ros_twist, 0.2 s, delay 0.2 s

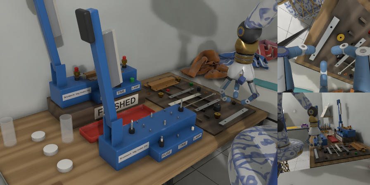R 368 78 77, -1 1 -100, 79 61 0, 40, tips 0 -29 133, 23 14 133, -24 14 133. Base. Camera -494 504 528, 90 -8 -43, -8 -100 3

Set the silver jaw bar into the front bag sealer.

twist: {linear: {x: 0.004, y: -0.009, z: -0.067}, angular: {x: -0.02, y: 0.03, z: 0.00}}
gripper: {position: 0.038}
thumb: {thumb_x: 0.000, thumb_y: 0.017, thumb_z: -0.019}
index: {index_x: 0.023, index_y: 0.019, index_z: 0.014}
middle: {middle_x: -0.016, middle_y: 0.013, middle_z: 0.014}
cmd_vel: {linear: {x: 0.000, y: 0.000}, angular: {z: 0.00}}
